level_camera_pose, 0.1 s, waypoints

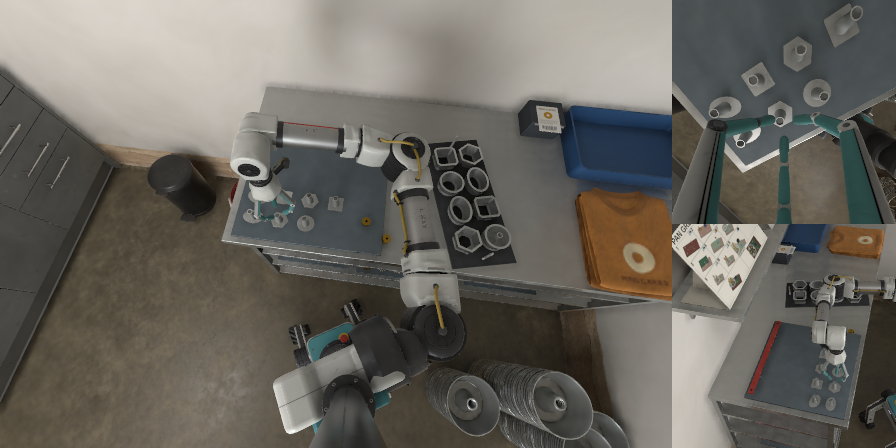R -183 821 358, 1 100 -1, 36 -1 -93, 32, tips 0 -22 200, 19 11 199, -19 11 199. Base. Camera 912, 0 93 36, 100 0 0
R454705340501600499536499407032t500500500i500500500m500500500 B500500500

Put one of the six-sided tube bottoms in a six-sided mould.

R452707340500600500536500407032 B500501500
